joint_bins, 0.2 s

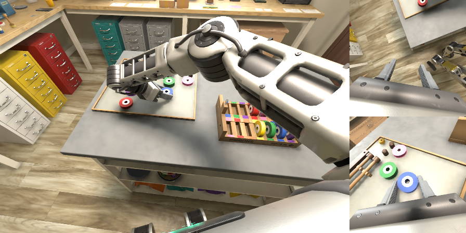R joints 88 -10 -125 52 -106 94 -45, 549 -88 24, 28 -69 -67, -93 -37 0, 51. L joints 126 93 -101 132 -80 90 -15, 335 327 217, 31 -15 -94, -79 -59 -17, 61. Torso joints 421. Base. Head -14 52. Camera 113 -18 427, 60 -15 -79, -24 -97 0

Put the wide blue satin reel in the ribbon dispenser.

132 132 129 136 129 130 130 107 128 128 128 128 128 128 128 141 128 128 128 128 128 128
